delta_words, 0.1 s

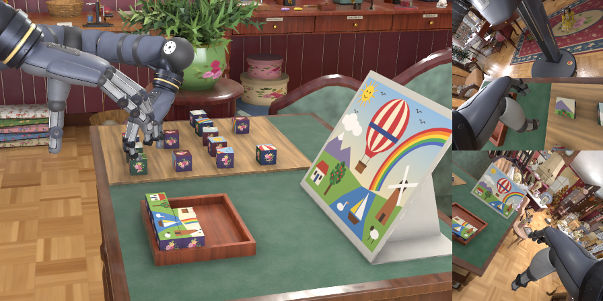R -159 265 773, 20 98 5, 95 -21 24, 96, tips 15 -12 123, 21 106 124, 4 106 125, -13 107 122, -28 104 102. L -168 488 1317, 5 100 5, 60 -7 79, 61, tips 15 -9 124, 24 -85 125, 7 -85 126, -10 -40 66, -21 -39 60. Camera 578, 1 35 94, 100 -2 0

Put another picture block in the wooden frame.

R right 0 L left 14 away 29 tipnear 1 cw 18 tipleft 2 close 1t500500500m500499499r500500500l500500500
